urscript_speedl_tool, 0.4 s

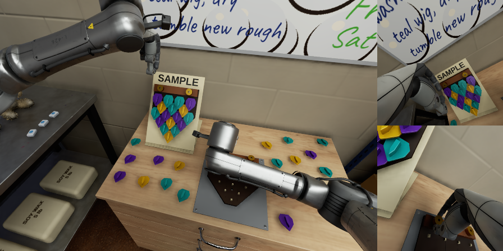R 130 588 464, -3 100 3, 49 -1 87, 11, tips 15 31 134, 17 68 135, 7 49 67, -11 46 60. L -105 271 529, 0 100 0, -9 0 -100, 5, tips 17 -35 122, 19 -66 124, 7 -47 80, -11 -44 71. Base. Camera 633, 0 69 72, 100 0 0

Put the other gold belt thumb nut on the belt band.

speedl(in_tool([-0.003, 0.000, -0.004, 0.01, 0.02, 0.03]), a=5) # right
rq_move(255) # right
set_thumb([0.000, 0.000, 0.000]) # right
set_index([0.000, 0.000, 0.000]) # right
set_middle([0.000, 0.000, 0.000]) # right
set_ring([0.000, 0.000, 0.000]) # right
speedl(in_tool([0.001, 0.001, -0.001, 0.00, 0.00, 0.00]), a=5) # left
rq_move(244) # left
set_thumb([0.000, 0.000, 0.000]) # left
set_index([0.000, 0.000, 0.000]) # left
set_middle([0.000, 0.000, 0.000]) # left
set_ring([0.000, 0.000, 0.000]) # left
set_base([0.000, 0.000, 0.000])
